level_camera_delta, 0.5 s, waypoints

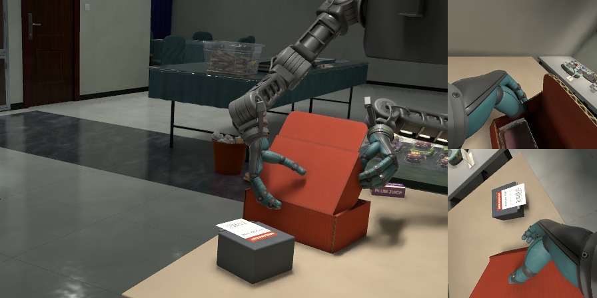R 174 385 1296, 83 47 -30, -56 73 -39, 83, tips 15 -2 124, 21 95 125, 4 96 125, -13 96 121. L 346 352 1306, -70 58 -41, -60 -17 78, 0, tips 15 -39 124, 22 -50 123, 5 -52 124, -13 -52 121. Base. Camera 1312, 1 23 97, 100 -6 0

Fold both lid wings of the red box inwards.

R496501506500502500499t500500500i500501500m500500500r500500500 L502500501500501499500t500501500i500499500m500499500r500499500 B500500500
